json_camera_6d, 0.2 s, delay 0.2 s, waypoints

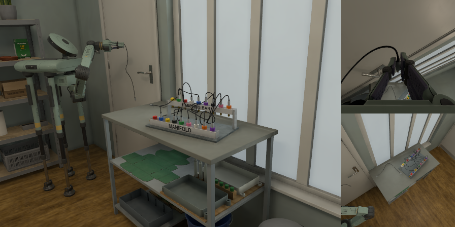R -395 -551 2250, 100 -2 4, 2 -63 -77, 11. Base. Camera 1313, -4 -96 -27
{"arm": {"position": [-0.395, -0.551, 2.250], "rotation": [-0.042, -0.775, 0.631, 0.019, -0.632, -0.775], "gripper": 0.011}, "base": [0.000, 0.000, 0.000]}

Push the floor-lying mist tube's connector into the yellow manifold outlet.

{"arm": {"position": [-0.397, -0.590, 2.239], "rotation": [-0.042, -0.775, 0.631, 0.019, -0.632, -0.775], "gripper": 0.000}, "base": [0.000, 0.000, 0.000]}
